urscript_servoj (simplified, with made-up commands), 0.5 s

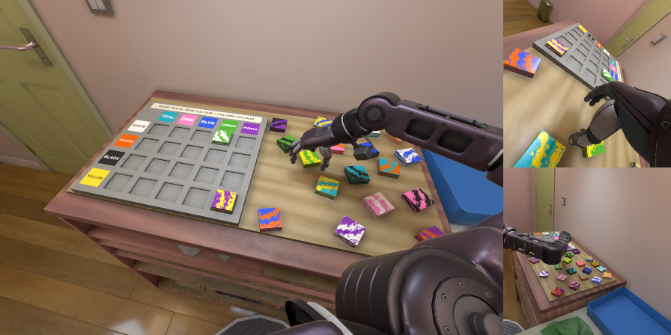R joints 104 102 -109 117 100 -52 -27, 363 -362 961, 1 0 -100, 80 59 1, 62, tips 13 2 104, 20 76 105, 5 76 105, -8 34 56, -18 32 50. Torso joints 666. Base. Head -31 49. Camera 116 -44 1384, 56 -33 -76, -52 -86 0
servoj([1.8129, 1.7887, -1.9067, 2.0465, 1.7520, -0.9044, -0.4729])
rq_move(60)
set_thumb([0.013, 0.002, 0.104])
set_index([0.020, 0.076, 0.105])
set_middle([0.005, 0.076, 0.105])
set_ring([-0.008, 0.034, 0.056])
set_little([-0.018, 0.032, 0.050])
set_torso([0.666])
set_base([0.000, 0.000, 0.0000])
set_head([-0.5449, 0.8639])

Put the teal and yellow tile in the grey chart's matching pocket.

servoj([1.8377, 1.9964, -1.9537, 2.0801, 1.7677, -0.9495, -0.6212])
set_ring([-0.009, 0.034, 0.056])
set_little([-0.017, 0.032, 0.049])
set_base([0.000, 0.000, 0.0001])
